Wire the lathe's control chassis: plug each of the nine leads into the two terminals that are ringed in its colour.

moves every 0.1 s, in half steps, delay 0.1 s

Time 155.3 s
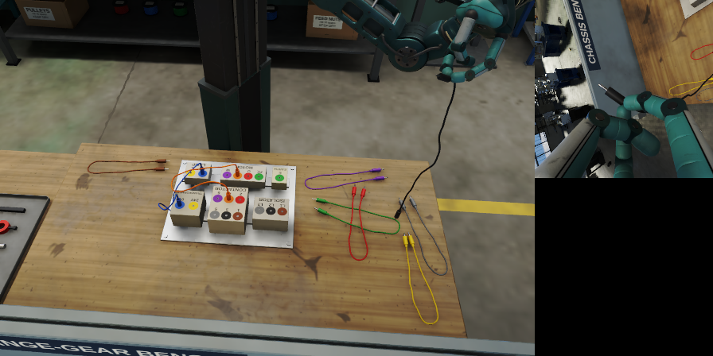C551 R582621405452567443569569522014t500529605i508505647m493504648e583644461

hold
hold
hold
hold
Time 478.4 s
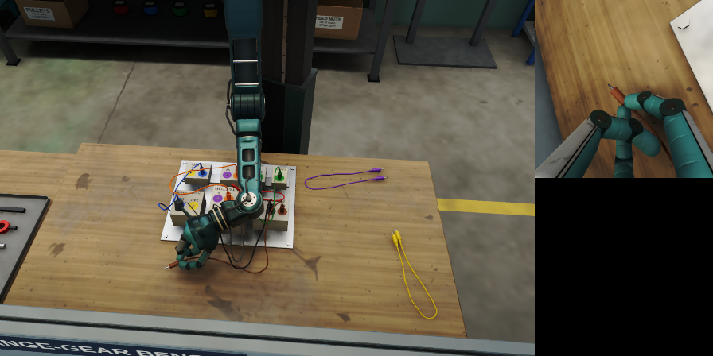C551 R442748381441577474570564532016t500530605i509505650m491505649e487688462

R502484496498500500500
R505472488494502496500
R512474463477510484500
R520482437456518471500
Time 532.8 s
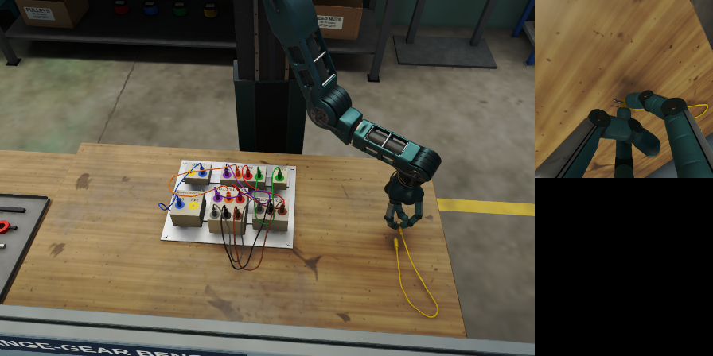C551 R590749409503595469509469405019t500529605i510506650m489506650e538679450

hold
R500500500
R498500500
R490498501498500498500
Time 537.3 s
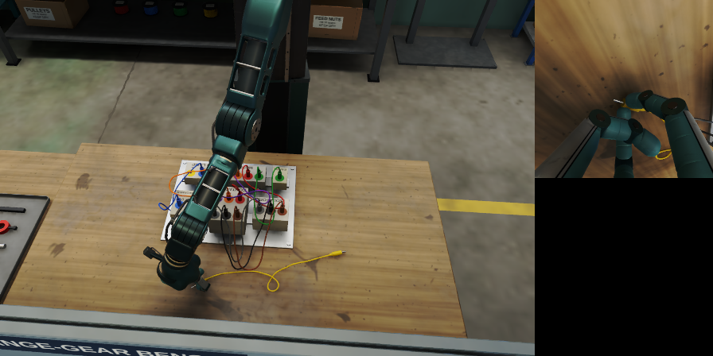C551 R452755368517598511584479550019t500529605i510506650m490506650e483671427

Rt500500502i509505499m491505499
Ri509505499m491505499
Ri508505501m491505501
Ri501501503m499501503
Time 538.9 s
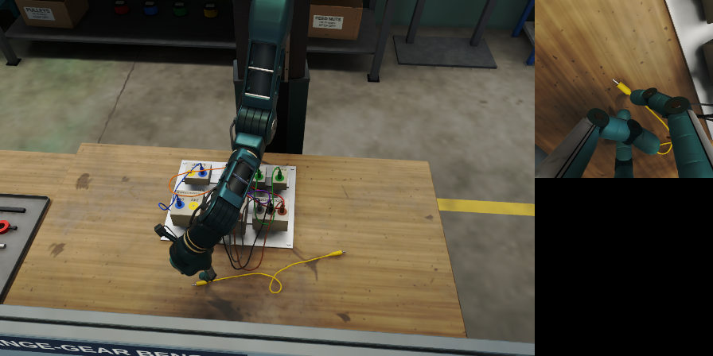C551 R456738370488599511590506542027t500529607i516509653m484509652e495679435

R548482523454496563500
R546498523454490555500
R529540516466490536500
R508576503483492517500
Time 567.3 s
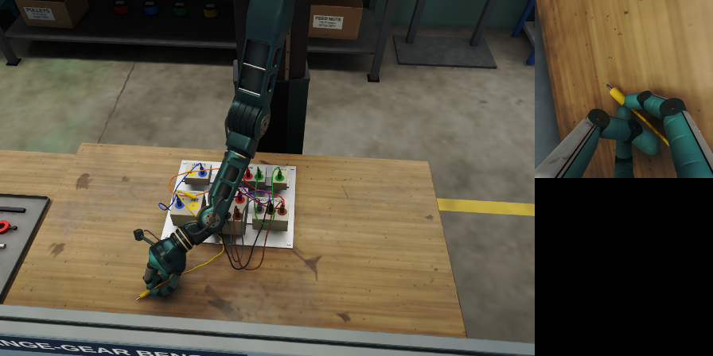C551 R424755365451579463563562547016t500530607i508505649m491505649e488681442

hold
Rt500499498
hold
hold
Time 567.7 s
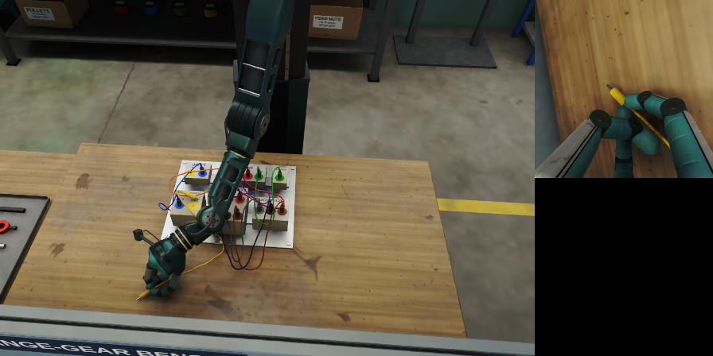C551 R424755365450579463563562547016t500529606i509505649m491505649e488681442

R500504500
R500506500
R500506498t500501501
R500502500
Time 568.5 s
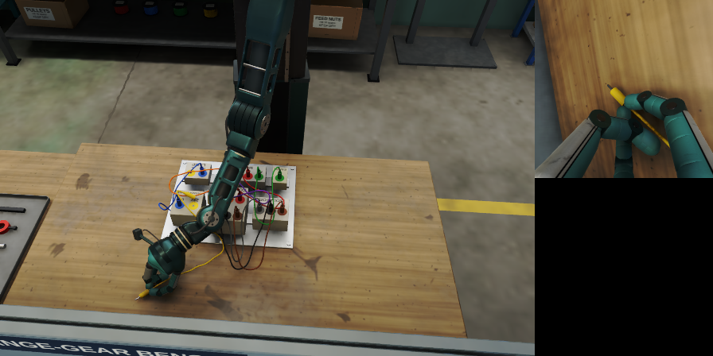C551 R424753365451579463563562547016t500530606i508505649m491505649e489682444

R502476502
hold
hold
hold
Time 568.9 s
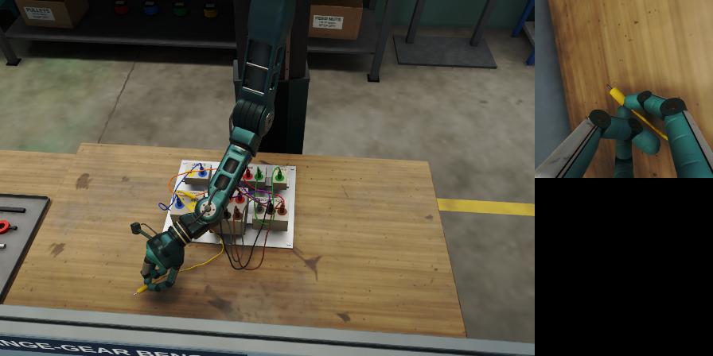C551 R424748365451579463563562547016t500530606i508505649m491505649e491684447

hold
R502486502
R502470502498502500500
R504444504486508495500
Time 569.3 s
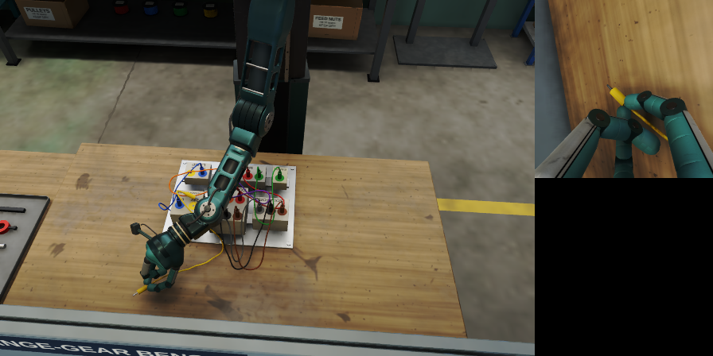C551 R424747365451579463563562547016t500530606i508505649m491505649e491684448

R506418506469518490500
R507402508455528483500
R507396508446534480500
R507398508440536476500
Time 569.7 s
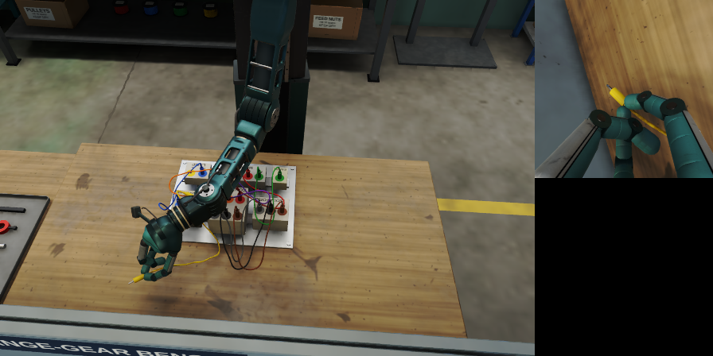C551 R425732366451574454572564526016t500529607i508505649m491505649e495687455

R508404505436536476500
R506410504434536474500
R506412504434536474500
R504416504434534474500
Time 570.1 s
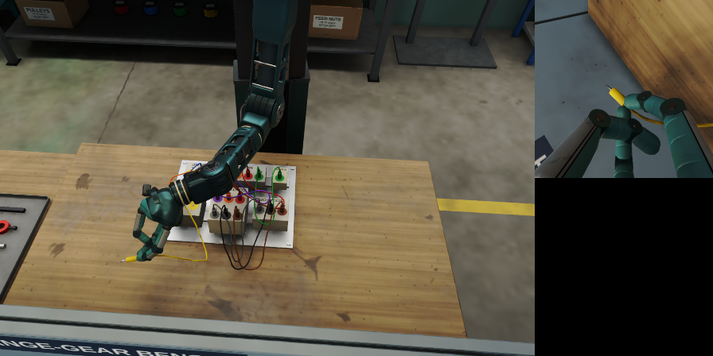C551 R427711367449558437584550479016t500530606i508505649m491505649e498688460

R504420504436532474500
R504420504434532472500
R504420500434532470500
R500420496434532470500
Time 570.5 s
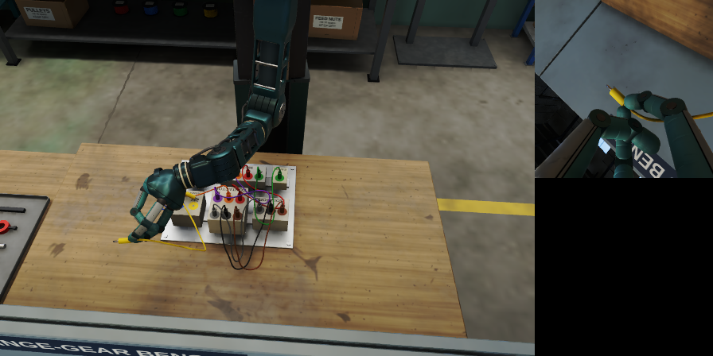C551 R428693368442536427581514443016t500529607i508505649m491505649e499688460

R497420492436530470500
R493420490436530468500
R489416487436530468500
R483414481436528466500
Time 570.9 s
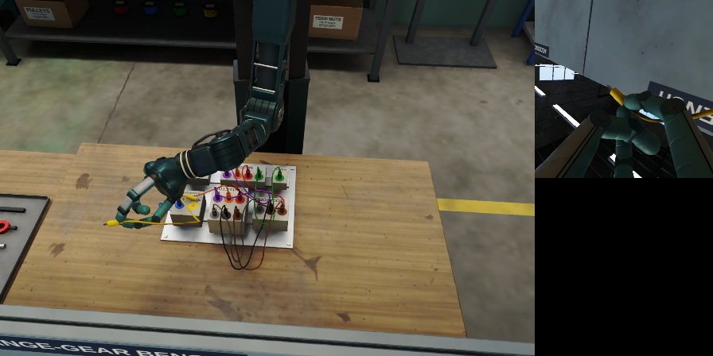C551 R427675367432516429564466431016t500530606i508505649m491505649e498686453

R476414476435528464500
R468414468437528462500
R459414461441526460500
R449420451445522460500
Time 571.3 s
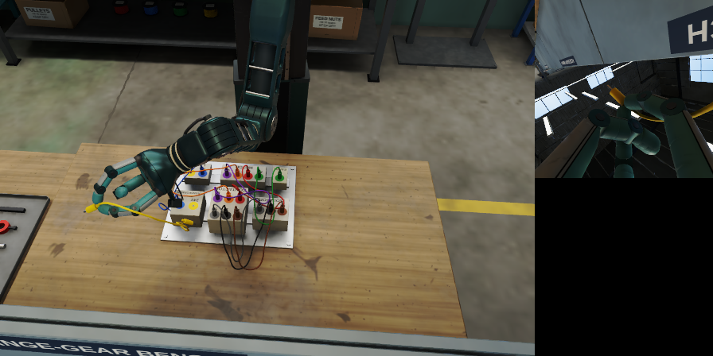C551 R422657362420504440536423447016t500530606i508505649m491505649e492680438

R440428446449520461500
R434434444455518465500
R434436442462514469500
R436440442470510472500
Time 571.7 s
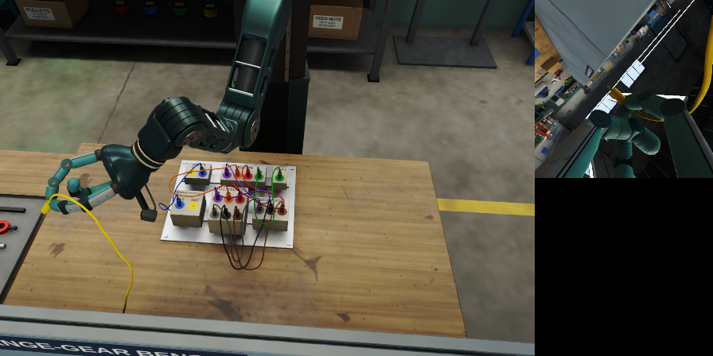C551 R410642351413508451505403477016t500529607i508505649m491505649e481664420

R440446448478508477500
R453458461487504487500
R470472472
R485488487
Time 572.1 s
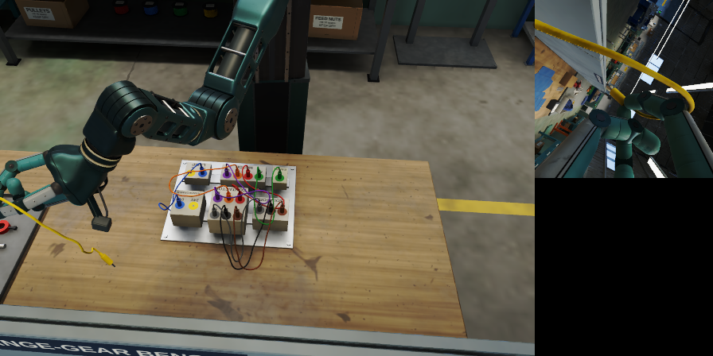C551 R398630341412514456487401494016t500530606i508505649m491505649e471647410

hold
R502500500
hold
hold
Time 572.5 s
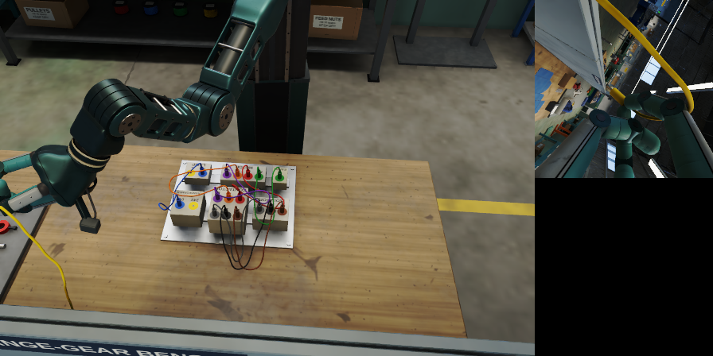C551 R396629339412514455487401494016t500529607i508505649m491505649e469644409

hold
hold
hold
hold
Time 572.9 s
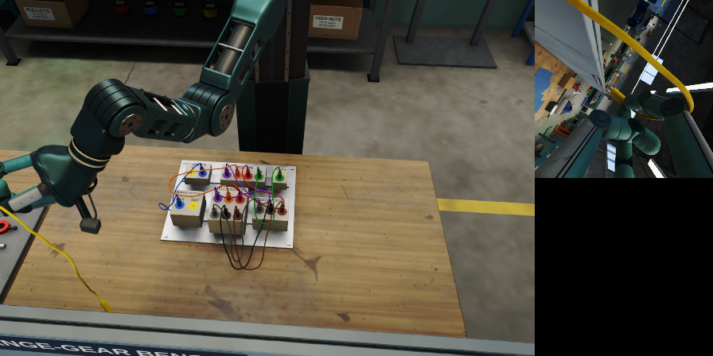C551 R396629339412514455487401494016t500530606i508505649m491505649e469644409

hold
hold
hold
hold
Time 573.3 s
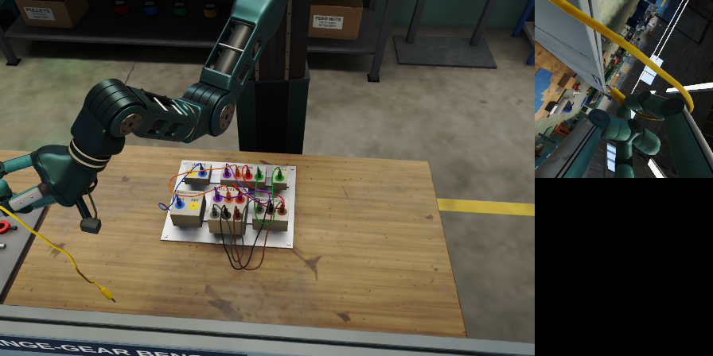C551 R396629339412514455487401494016t500530606i508505649m491505649e469644409

hold
hold
hold
hold
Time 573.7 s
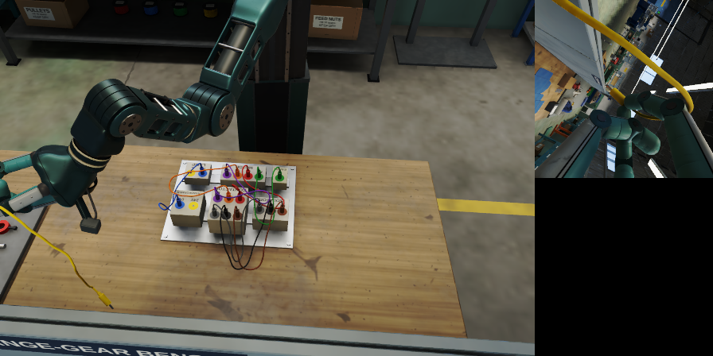C551 R396629339412514455487401494016t500529607i508505649m491505649e469644409

hold
hold
hold
hold
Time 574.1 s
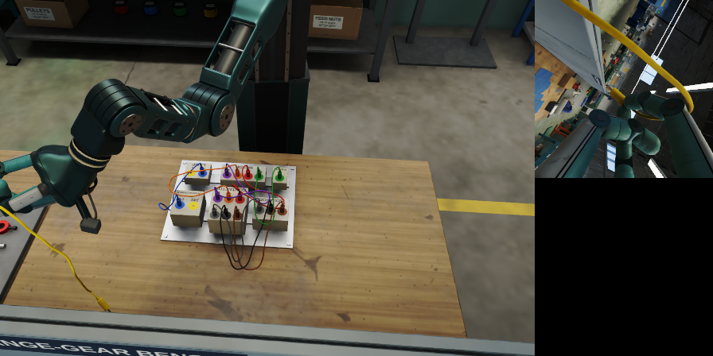C551 R396629339412514455487401494016t500530606i508505649m491505649e469644409

hold
hold
hold
hold
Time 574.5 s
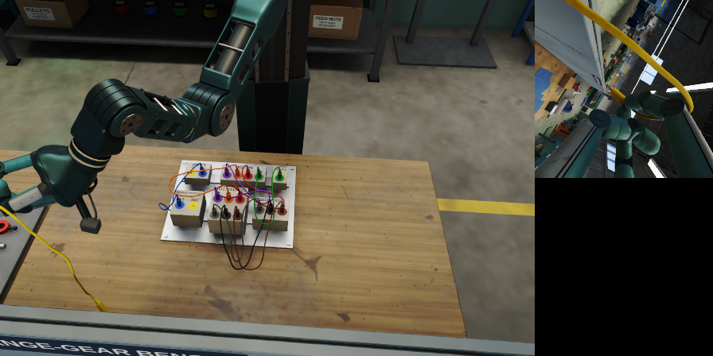C551 R396629339412514455487401494016t500529607i508505649m491505649e469644409

hold
hold
hold
hold
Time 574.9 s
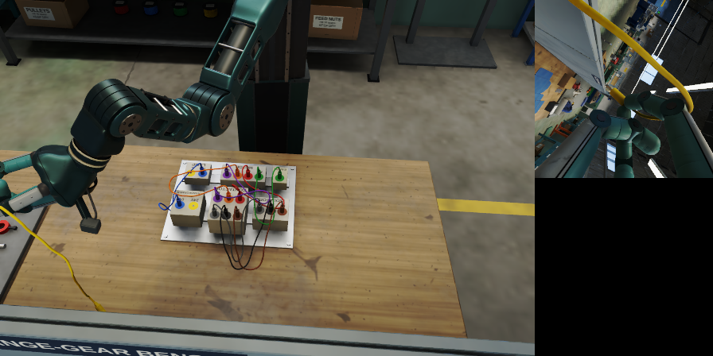C551 R396629339412514455487401494016t500530606i508505649m491505649e469644409

hold
hold
hold
hold
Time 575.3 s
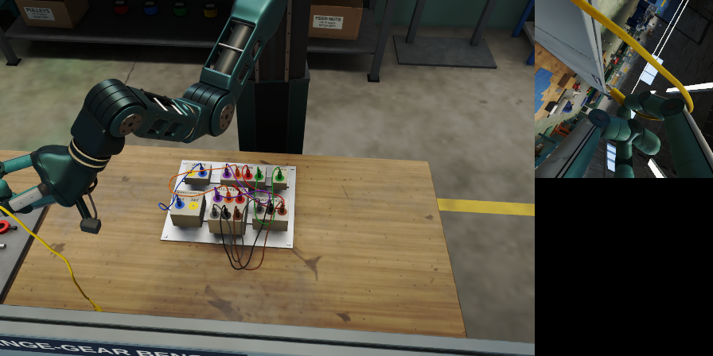C551 R396629339412514455487401494016t500530606i508505649m491505649e469644409

hold
hold
hold
hold
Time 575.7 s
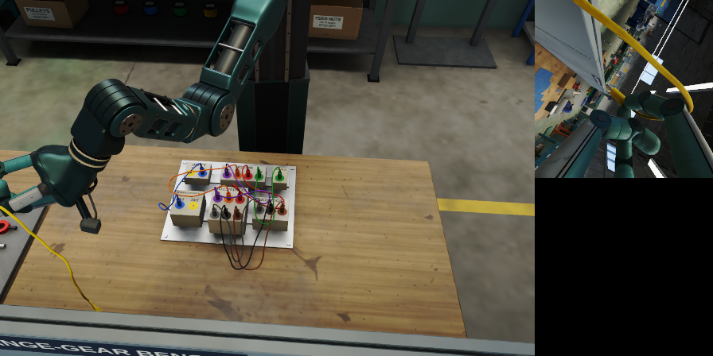C551 R396629339412514455487401494016t500529607i508505649m491505649e469644409

hold
hold
hold
hold
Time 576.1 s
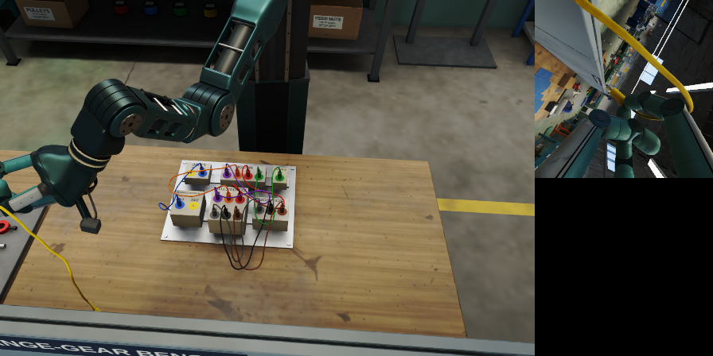C551 R396629339412514455487401494016t500530606i508505649m491505649e469644409

hold
hold
hold
R500516500
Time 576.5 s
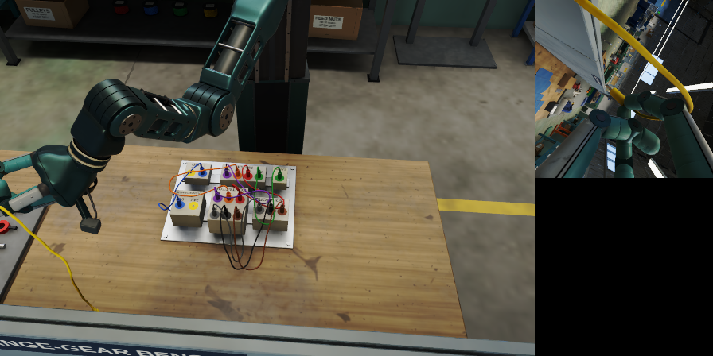C551 R396629339412514455487401494016t500529607i508505649m491505649e469644409

R498538502
R496570502
R496590504500502500500
R509604513498508494500
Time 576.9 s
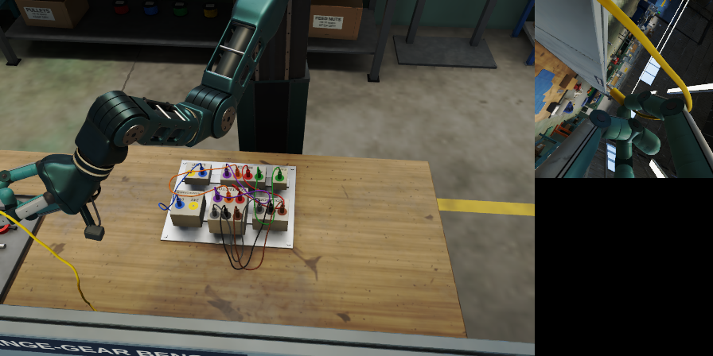C551 R395636339412514455487401494016t500530606i508505649m491505649e470649411

R524602526495514488500
R545588543493518482500
R562572556493522480500
R573558565493526478500
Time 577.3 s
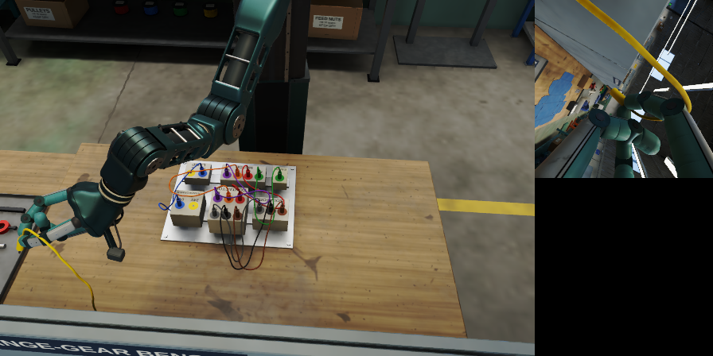C551 R400657344409520462480402498016t500530606i508505649m491505649e475660418

R577548569493530478500
R579540571489532481500
R581534573485532483500
R581530575475530486500
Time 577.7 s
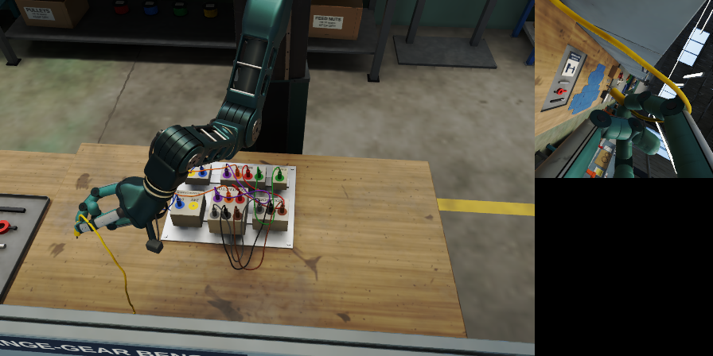C551 R416669359407531479466406510016t500529607i508505649m491505649e484670425

R583530576467528490500
R582530579463528492500
R580526579463528492500
R578528581463530488500
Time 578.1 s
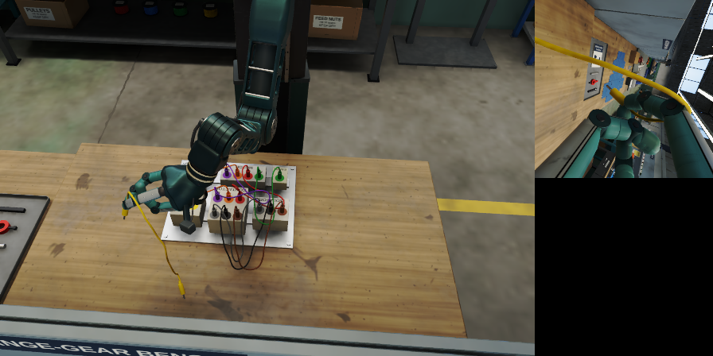C551 R433675376407536491463415536016t500530606i508505649m491505649e494680437

R574530581465530486500
R570532583469530484500
R562534588473530482500
R544538593481532479500
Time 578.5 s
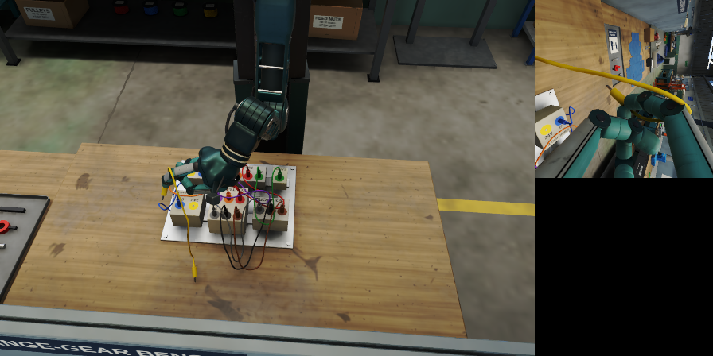C551 R449682393410544500466431564016t500529607i508505649m491505649e502687454

R529548594490532477500
R513568575506536472500
R503588548522538466500
R491598515532538466500
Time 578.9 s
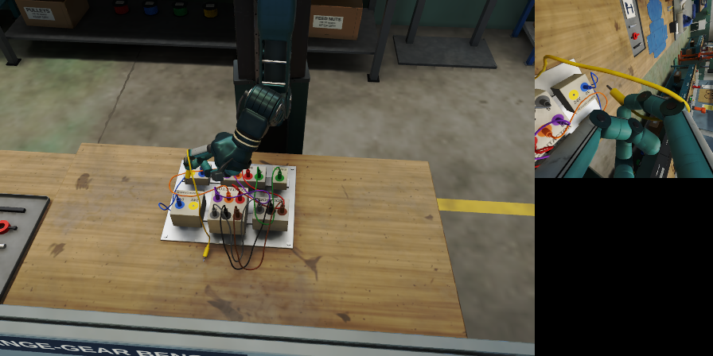C551 R456693413421559516472441576016t500530606i508505649m491505649e504690467

R479596487536534469500
R468584478536528473500
R463572483536522475500
R472566504537518477500
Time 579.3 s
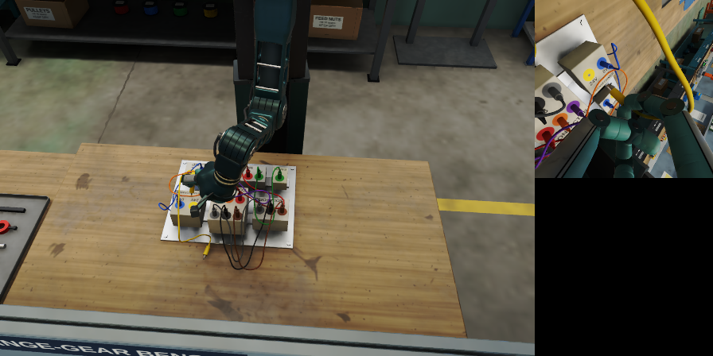C551 R453713414443565550476429566016t500530606i508505649m491505649e499687455

R484564525537516479500
R496556526525508486500
R503542516512502493500
R505524508
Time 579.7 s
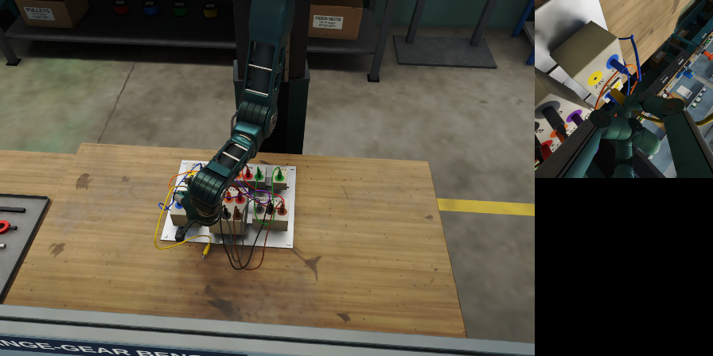C551 R449725417458557571472418550016t500529607i508505649m491505649e493684446

hold
hold
hold
hold
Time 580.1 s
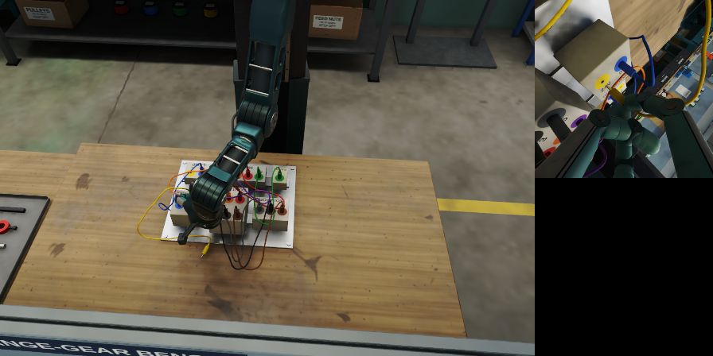C551 R449728418458556571472417549016t500530606i508505649m491505649e493684446

hold
hold
hold
hold
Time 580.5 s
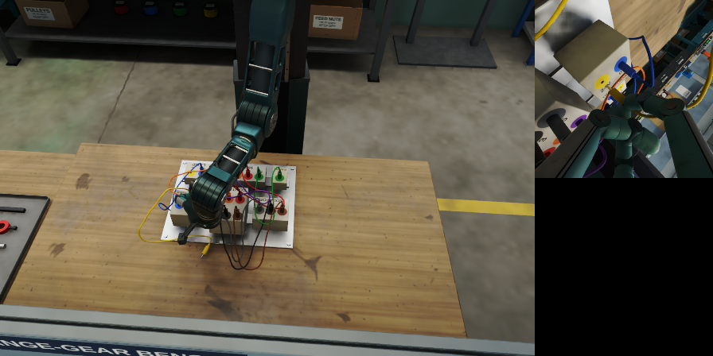C551 R449728418458557571471418549016t500529607i508505649m491505649e493684446

hold
hold
hold
hold
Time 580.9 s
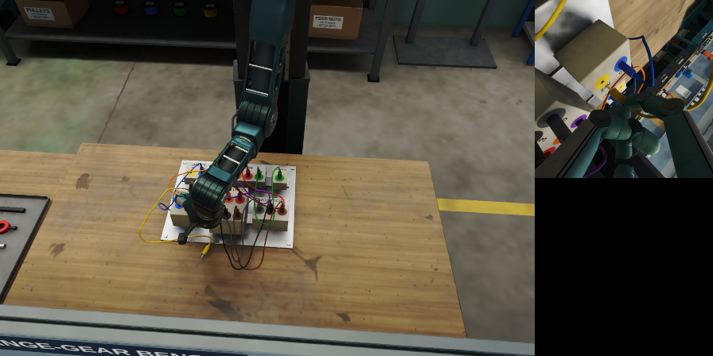C551 R449728418458557571471418549016t500530606i508505649m491505649e493684446

hold
hold
R500500500492500499500
R500502500486500499500
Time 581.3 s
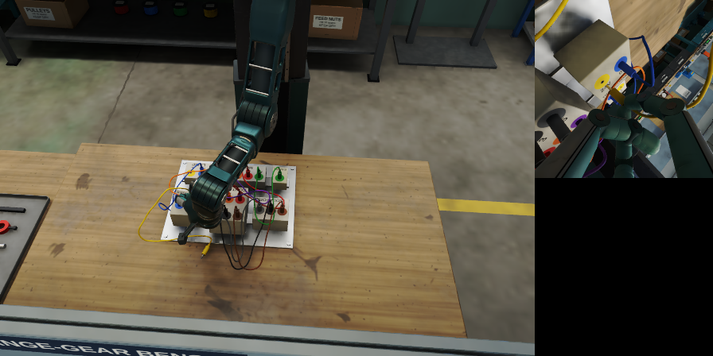C551 R449728418458557571471418549016t500530606i508505649m491505649e493684446

R500504502488502501500
R500506502
R502508500500500500500
R502510498
